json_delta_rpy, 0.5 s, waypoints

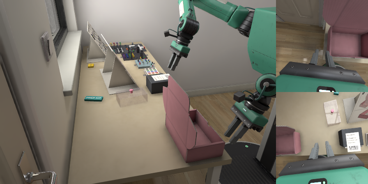R 556 -156 213, 39 3 -92, 8 -100 0, 24. L 505 305 132, 45 -3 -89, -8 -100 -1, 24. Base. Camera 921 794 625, -17 -86 -48, -98 21 -3

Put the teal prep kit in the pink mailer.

{"right": {"position": {"x": 0.1, "y": -0.4, "z": 0.0}, "rotation": {"roll": 0.1, "pitch": 0.0, "yaw": 0.0}}, "left": {"position": {"x": 0.1, "y": -0.4, "z": 0.1}, "rotation": {"roll": 0.1, "pitch": 0.0, "yaw": 0.0}}, "base": {"forward": 20.4, "left": -98.7, "turn_left": -0.7}}
